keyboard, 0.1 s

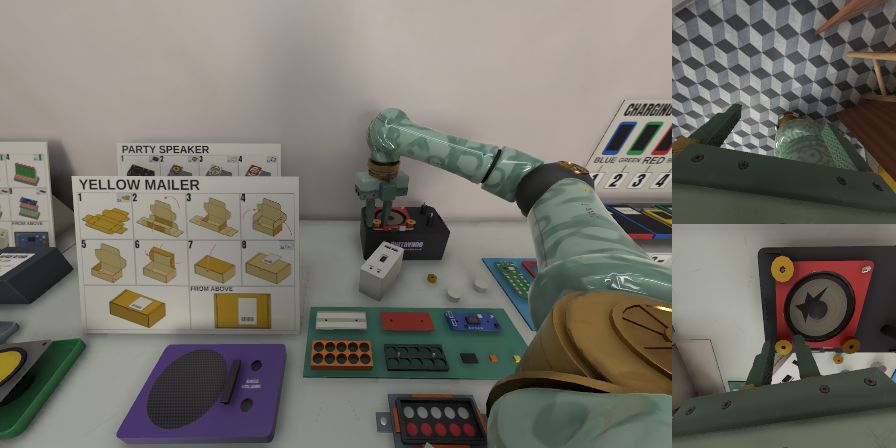R 102 333 512, -1 100 0, 97 1 23, 28. L -415 627 -129, 0 100 0, 59 0 81, 110. Base. Head -44 34. Camera 1267, 0 56 83, 100 0 0

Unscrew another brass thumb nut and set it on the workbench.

R> q3 x12
